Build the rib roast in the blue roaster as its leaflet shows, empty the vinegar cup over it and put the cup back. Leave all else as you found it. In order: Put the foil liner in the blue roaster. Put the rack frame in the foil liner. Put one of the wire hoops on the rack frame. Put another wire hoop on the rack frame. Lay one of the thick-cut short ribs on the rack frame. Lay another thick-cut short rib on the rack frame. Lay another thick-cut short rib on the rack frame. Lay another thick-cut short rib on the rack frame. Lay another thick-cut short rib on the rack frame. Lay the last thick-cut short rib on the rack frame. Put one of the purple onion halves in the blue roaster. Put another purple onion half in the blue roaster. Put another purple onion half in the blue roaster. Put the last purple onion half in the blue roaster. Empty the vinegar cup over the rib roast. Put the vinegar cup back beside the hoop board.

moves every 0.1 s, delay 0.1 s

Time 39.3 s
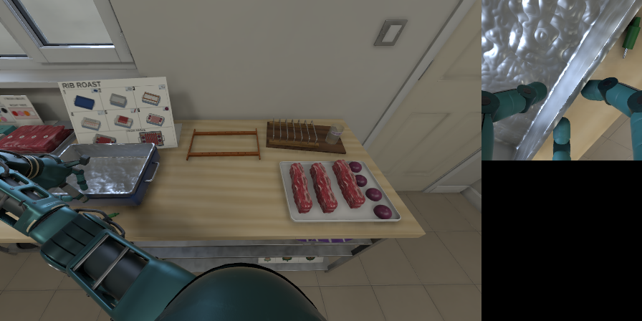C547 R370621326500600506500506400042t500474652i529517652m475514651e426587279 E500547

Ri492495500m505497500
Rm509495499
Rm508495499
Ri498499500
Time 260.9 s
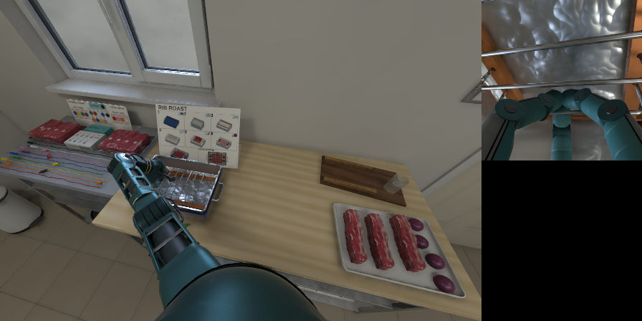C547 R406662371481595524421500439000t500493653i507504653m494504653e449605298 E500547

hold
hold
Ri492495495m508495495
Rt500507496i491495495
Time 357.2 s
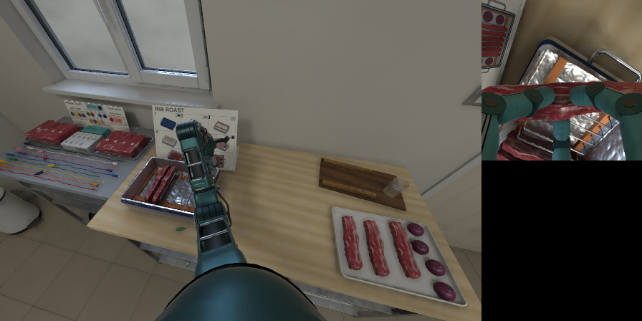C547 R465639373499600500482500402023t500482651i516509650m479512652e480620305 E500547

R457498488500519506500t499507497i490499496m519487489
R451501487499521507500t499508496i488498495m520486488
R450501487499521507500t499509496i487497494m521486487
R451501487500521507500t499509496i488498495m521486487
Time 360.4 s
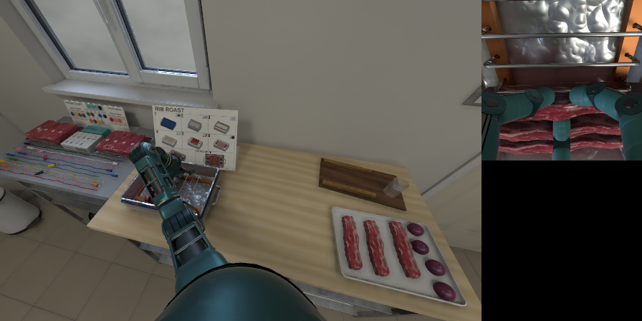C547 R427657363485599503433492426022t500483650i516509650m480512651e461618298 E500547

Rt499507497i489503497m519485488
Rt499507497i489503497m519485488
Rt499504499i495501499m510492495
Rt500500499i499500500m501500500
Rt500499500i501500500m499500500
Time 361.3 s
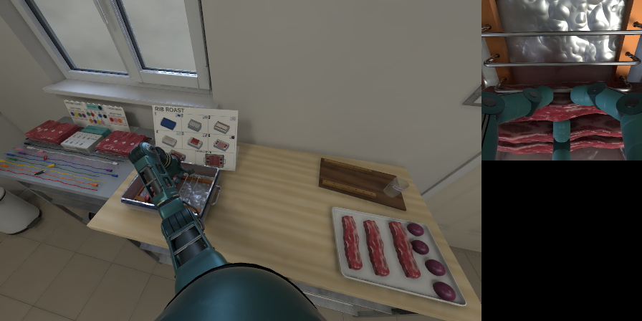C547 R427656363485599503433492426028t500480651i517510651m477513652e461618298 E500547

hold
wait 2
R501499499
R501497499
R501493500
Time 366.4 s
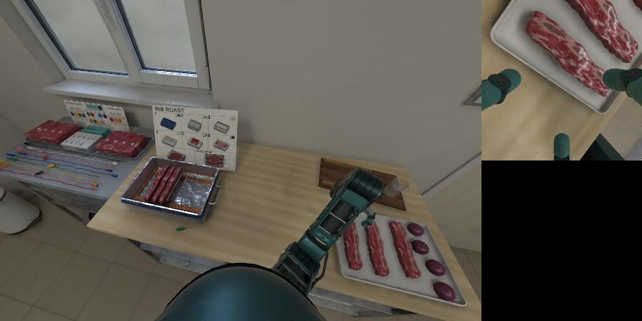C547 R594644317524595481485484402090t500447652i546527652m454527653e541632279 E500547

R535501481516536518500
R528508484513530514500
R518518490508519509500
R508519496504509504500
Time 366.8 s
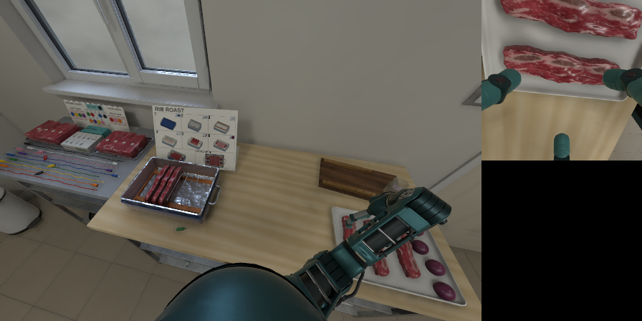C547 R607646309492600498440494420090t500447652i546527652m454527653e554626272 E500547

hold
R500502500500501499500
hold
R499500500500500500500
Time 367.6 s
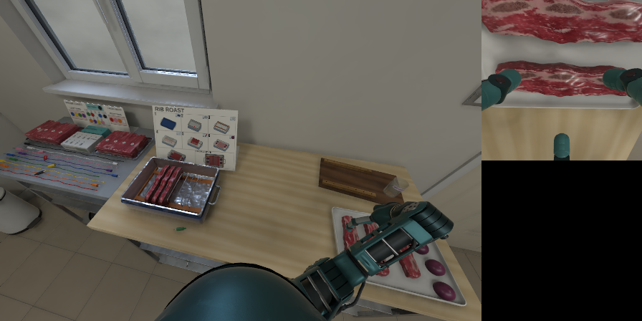C547 R609654308488599503434494425090t500447652i546527652m454527653e553628268 E500547

R499521498
R500518499
R500517500
R500516500
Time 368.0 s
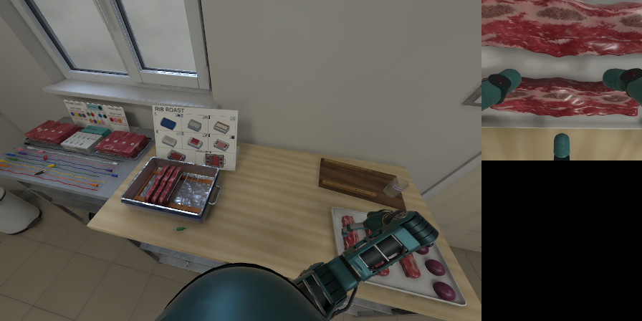C547 R609663307488599503434494425090t500447652i546527652m454527653e550631267 E500547

R499513500
hold
hold
hold
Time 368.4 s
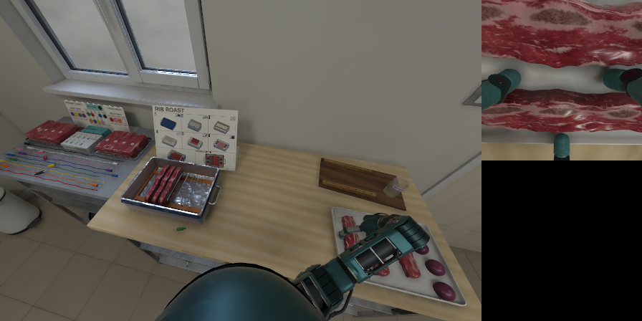C547 R609669307488599503434494425090t500447652i546527652m454527653e548633266 E500547

Rt500506500i495497500m505497500
Rt500511500i490494500m510494500
Rt500512500i489494500m510494500
Rt500511500i490494500m499500500
Rt500507499i491495498m510494498
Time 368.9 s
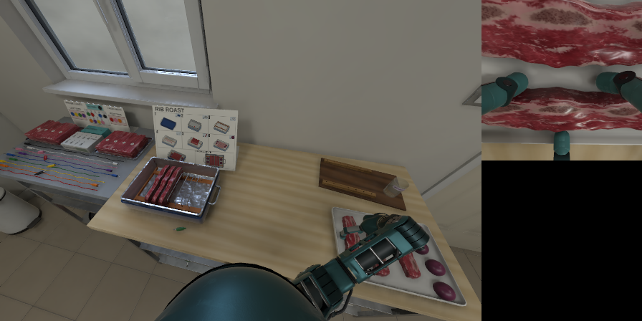C547 R609669307488599503434494425074t500455653i539522652m459524653e548633266 E500547

Rt500518495i477487492m526485492
R500500500t500527489i466480483m541476482
Rt500527489i467481483m541476481
Rt500519492i474485487m540477483
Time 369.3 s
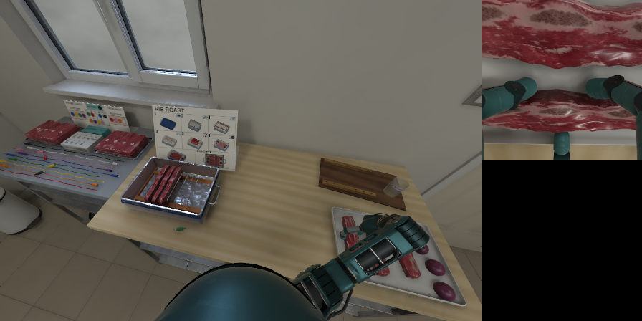C547 R609669307488599503434494425059t500466650i528516650m459524652e548633266 E500547

Rt500511496i484491492m535480487
Rt500505498i489494495m531482490
Rt500502499i493496497m527484492
Rt500501500i495497498m525486493
R500492500t500499500i497498499m523487494
R500481500m523487495
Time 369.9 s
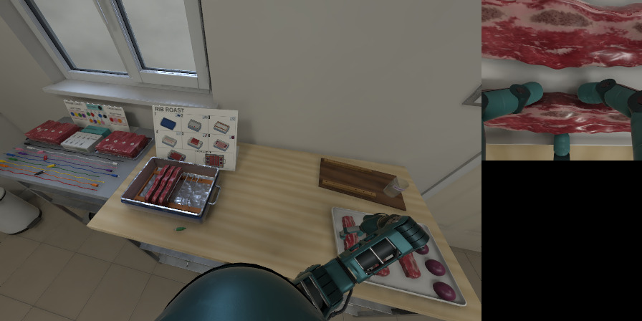C547 R609669307488599502434494425053t500470649i523513649m458524652e548633266 E500547

R500467500i497498499
R500456500t500502500i496497498m524486494
R499448501499498500500t500503499i494496497m526485493
R498445503498496499500t500504499i493496497
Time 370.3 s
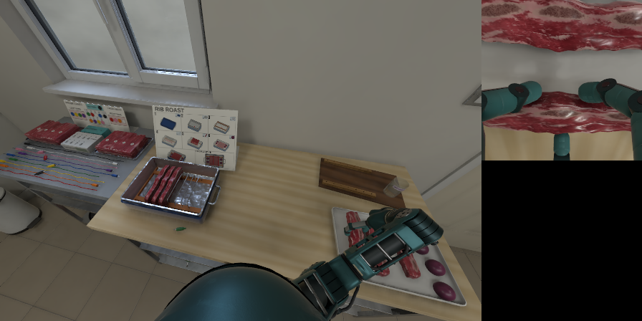C547 R609656307488599503434494425055t500469649i524514649m458525652e552629268 E500547

R494453509494489494500t500503499
R488467517487479488500i494497497m525486493
R483482523482472485500t500502500i495497498m525486494
R482492525481470484500m524486494
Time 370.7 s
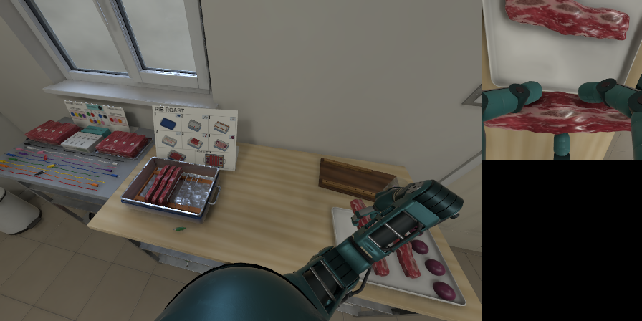C547 R607637311498600492447492415055t500470649i524514649m458525652e555622276 E500547

R482496524481469483500
R482497523482469483500t500501499i496498498m523487494
R482498522482469483500i497498499
R483498522482469483500m522487495
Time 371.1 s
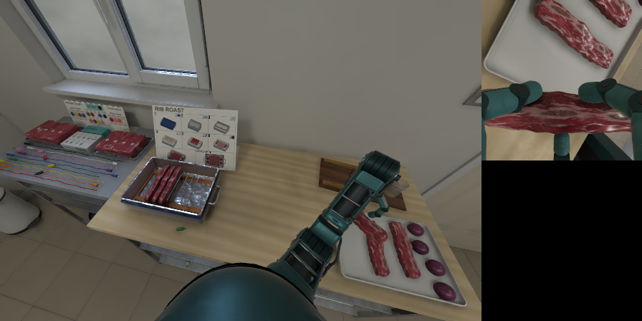C547 R600635320532590471485475404055t500469650i524514649m457525652e545624287 E500547

R482498522481470484500t500501500
R481498522481470484500t500502500i495497498m525486494
R480499521481469484500t500503499i494496497m525485493
R479499520480469483500
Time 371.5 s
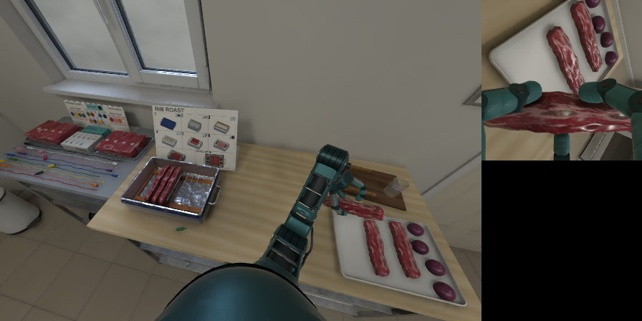C547 R595634329562573470514452413055t500469649i524514649m457525652e532629291 E500547

R478498520480470483500t500502499i495497498m524486494
R476498520480470484500
R475499519479470484500
R474499519478471484500t500503499m525486493
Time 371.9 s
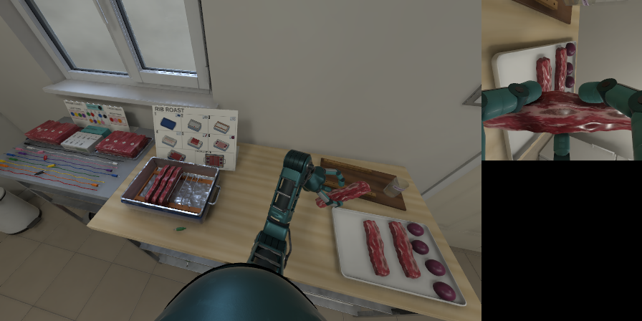C547 R585633339589544491533421448055t500469649i524514649m458524652e520635288 E500547

R472499519478472484500t500504499i494496497
R471499518478472484500m525485493
R470499518477472483500
R469499518477472483500
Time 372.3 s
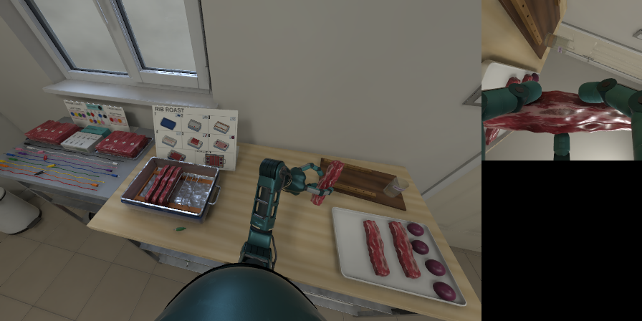C547 R573632348595523521526404490055t500469649i524514649m458524652e510640283 E500547

R468499518477472483500t500503499i494497498
R467499517476473483500
R465498517476474482500
R464498518476474482500
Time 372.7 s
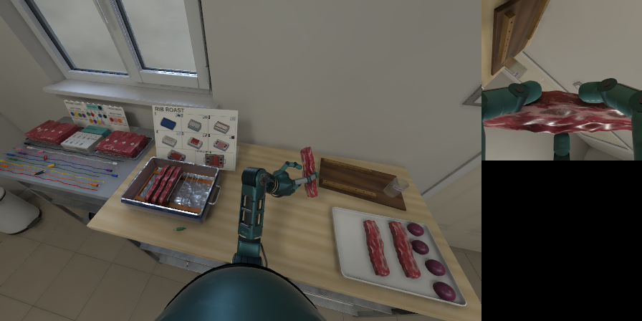C547 R559631357584513553496405530055t500469649i524514649m458524652e504644277 E500547

R463498518475474483500
R463498517474475483500
R463498516474475482500m524486494
R463498515474476482500
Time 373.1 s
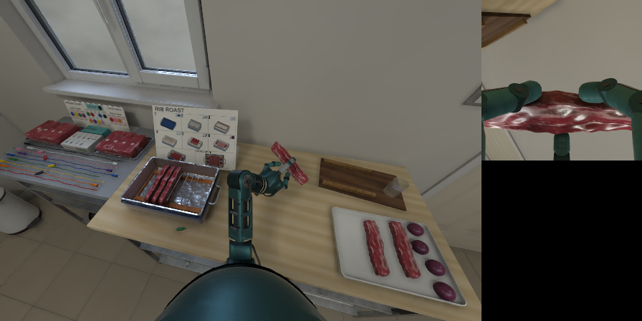C547 R543631365562518576457427553055t500469649i524514649m458524652e500644276 E500547

R464497514474477481500
R464497513473479481500
R464498512473480480500
R465498511473480479500
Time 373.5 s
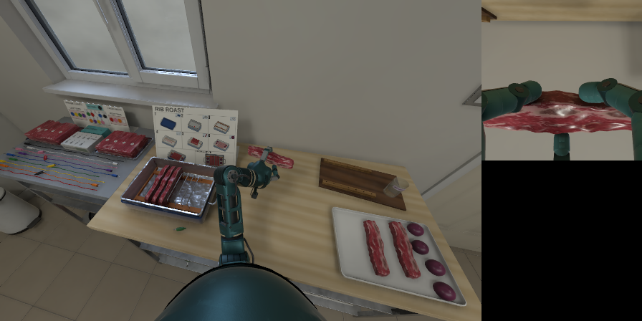C547 R527630371542536583423466554055t500469649i524514649m458524652e496642280 E500547

R466498509473481478500
R466498507473482477500
R466499506474483476500
R466499505475483475500
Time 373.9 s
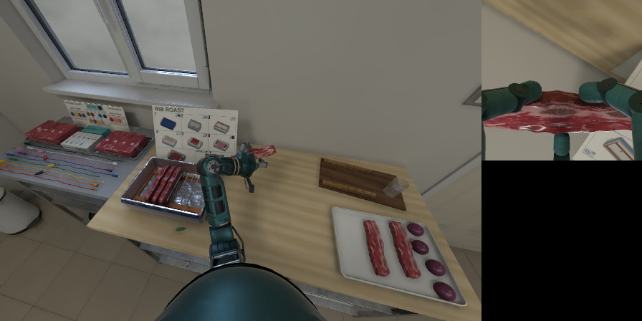C547 R512630375535557574407513534055t500469649i524514649m458524652e489638286 E500547

R467499504475484474500
R468499502476485473500
R469500500476486472500
R469501499476487471500
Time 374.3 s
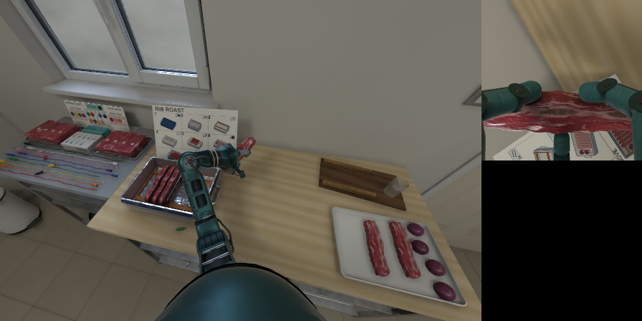C547 R498631377544568559416555499055t500469649i524514649m458524652e481634289 E500547

R469501498477488471500
R470500497477488471500
R471501497477488471500
R471501497477488471500
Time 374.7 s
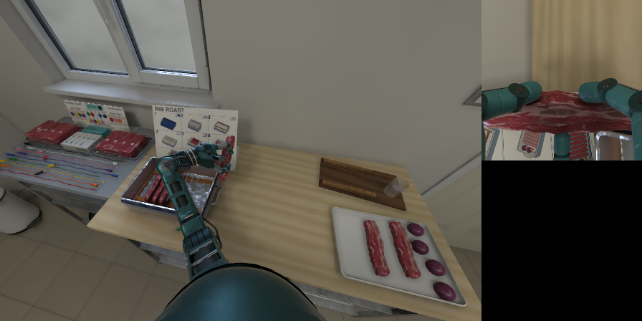C547 R485631375563563545450578461055t500469649i524514649m458524652e472631290 E500547

R471502496477488471500
R471502496477488470500
R472502496478488472500
R475503496480489475500
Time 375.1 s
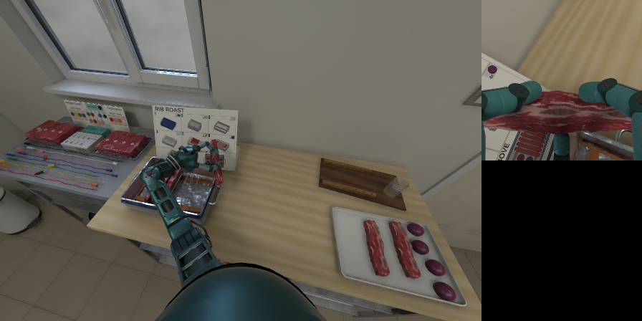C547 R473631374581545539495571429055t500469649i524514649m458524652e466629288 E500547

R481508497484492480500
R488514498490495487500
R494519499495497494500
R498522499498499498500
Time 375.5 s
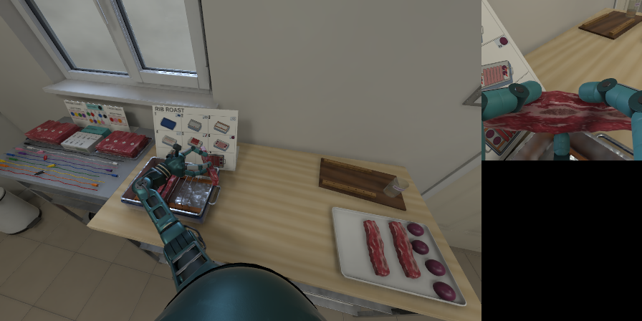C547 R465634373587528540523549416055t500469649i524514649m458524652e463628286 E500547

R500520500
R500514500
R501508500
hold
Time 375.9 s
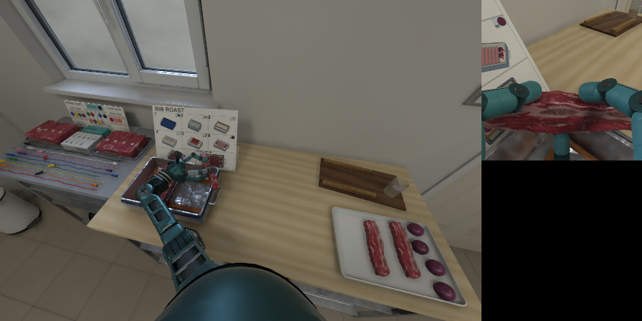C547 R464643373587527540525547415055t500469649i524514649m458524652e462628286 E500547

hold
R500503500m499500500
Rm490506500
Rm486508499
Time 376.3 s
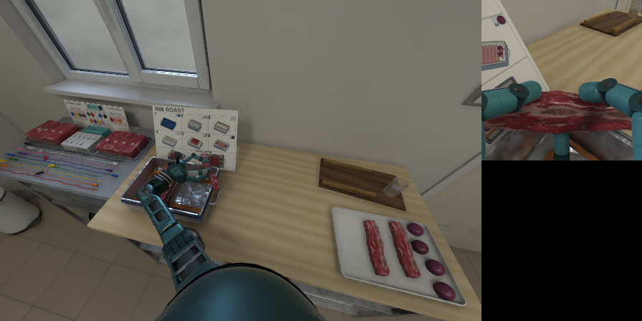C547 R464643373587527540525547415055t500469649i524514649m458524652e462628286 E500547

R501503499t500501500m486508499
Ri496498499m498501500
Ri497499499m506497500
Rt500501500i496498499m509495501
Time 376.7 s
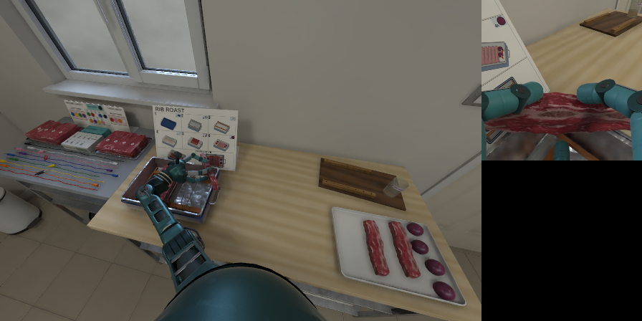C547 R464642373588527540525547416063t500471649i522513648m444532652e462628287 E500547

hold
hold
hold
R500505500499499501500i497498499
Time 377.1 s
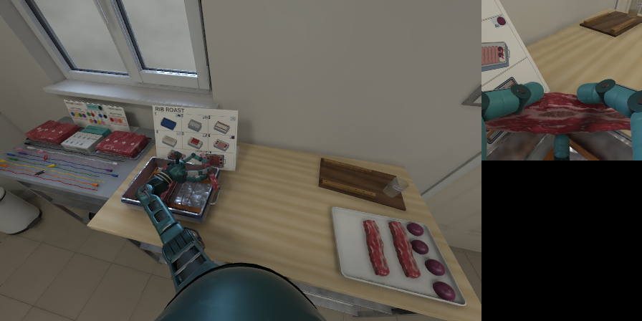C547 R464642373588526540525547416057t500471649i522513648m452527653e462628287 E500547

R498505499i499499500
R498505499t500499500i501500500m499501500
R499505499t500498500m498501500
R500504500t500497500i502501500m497502500
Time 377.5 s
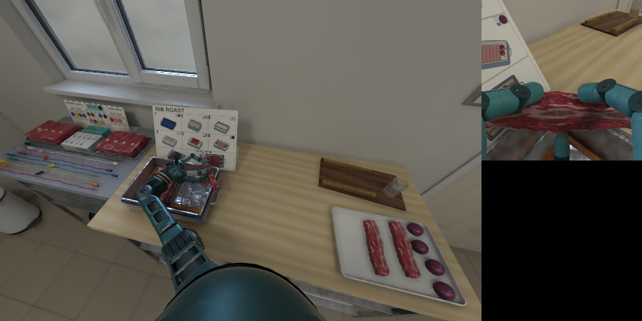C547 R463642373587527541525547416058t500471649i523514648m452528653e462628286 E500547

R501504500t500497500i502501500m497502500
R502505501501500501500t500491501i507504501m495503500
R503506503500500503500t500478502i521512503m491505499
R503505503497500509500t500475502i527515503m491505499
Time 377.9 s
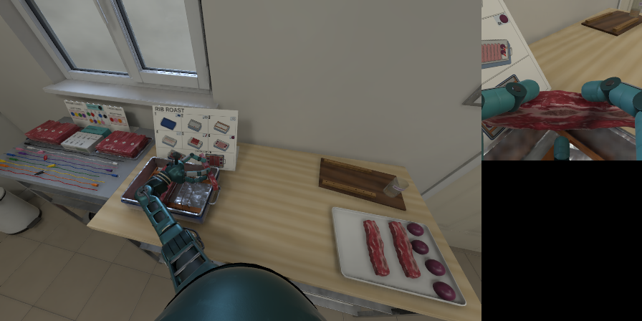C547 R463643373587527541525548416069t500464650i528516649m448530653e462628286 E500547

R504501502493500516500t500484502i526515502m494503500
R504498501491500520500t500495501i512507501
R503496501490501521500i500500501m497502500
R502495501490500521500i494497501m500500499
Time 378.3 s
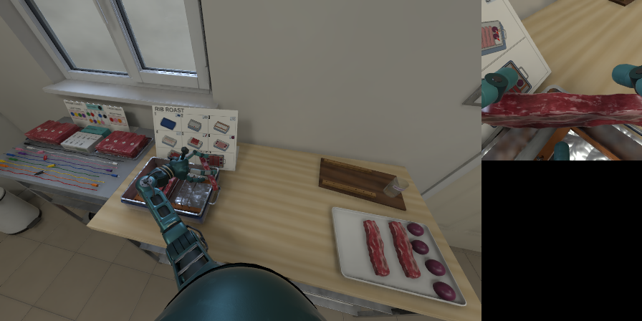C547 R464644373578551537514543411108t500444652i554531652m441534653e464629286 E500547

R503495502490500521500i494497500m502499499
R503495501490500521500m504498500
R503495502490500521500m504498500
R503496502490500521500m504498500
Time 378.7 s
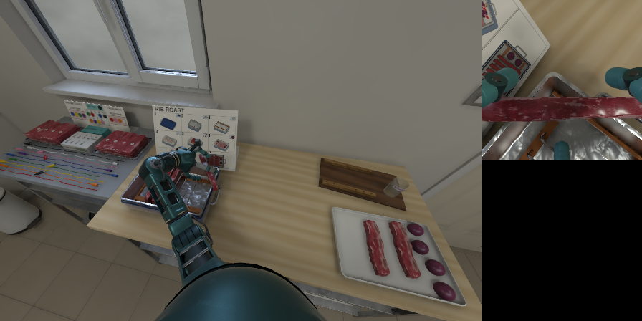C547 R464643374558577527503532405101t500445652i548528652m443533652e467628290 E500547

R503497501490500521500m504497500
R503498501490500521500m504497500
R503498502490500521500m504497500
R503498502490501521500m504497500
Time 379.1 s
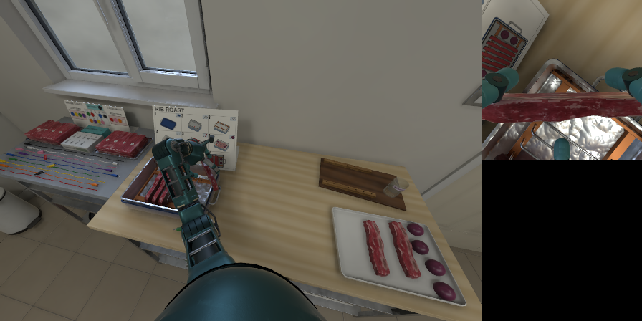C547 R465642374531594515495517402097t500445652i548528652m448530652e472625297 E500547

R503499501490501520500
R503499501492500517500
R502500501494500513500
R501500500497500507500
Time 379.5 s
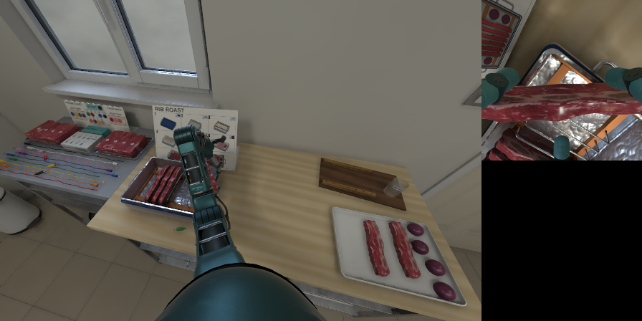C547 R465642374504600502492502400095t500445652i548528652m451528652e479622303 E500547

R500500500
hold
R500500500500500500500
Rt500503500i497498500m503498500
Rt500508500i492496500m508496500
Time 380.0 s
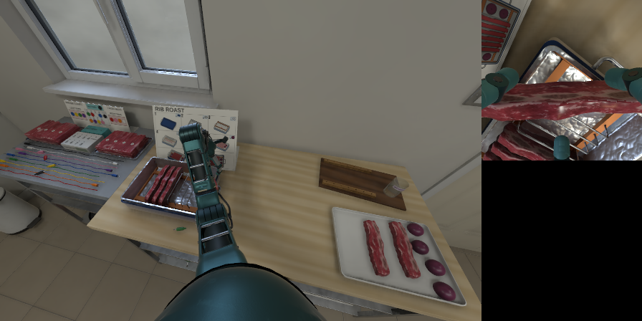C547 R465642374501600500492500400095t500445652i548528652m451528652e481621305 E500547

Rt500512500i489494500m511494500
Rt500512500i489494500m511494500
Rt500512500i490494500m510494500
Rt500512500i490494500m510494500
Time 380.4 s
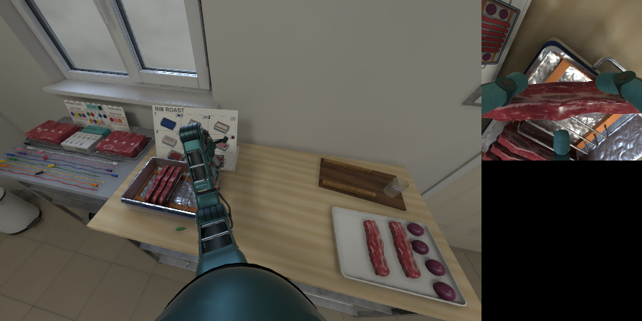C547 R465642374500600500492500400076t500454652i540523652m459524652e481621305 E500547

Rt500512500i490494500m510494500
Rt500512500i490494500m510494500
Rt500512500i490494500m510494500
Rt500512500i490494500m510494500
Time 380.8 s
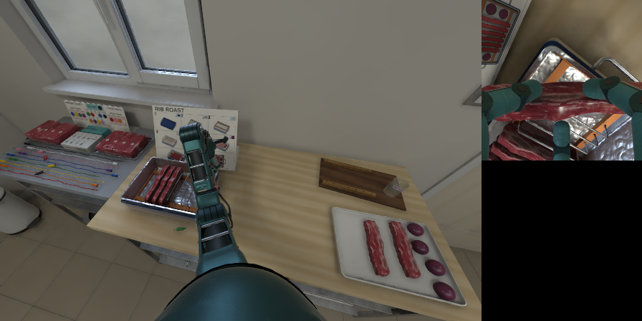C547 R465642374500600500492500400045t500471652i527516652m472516652e481621305 E500547

Rt500505500i491495500m509495500
Rt500501498i498499498m503498498
Rt500504497i494497496m508495495
Rt500508496i491495494m511493493
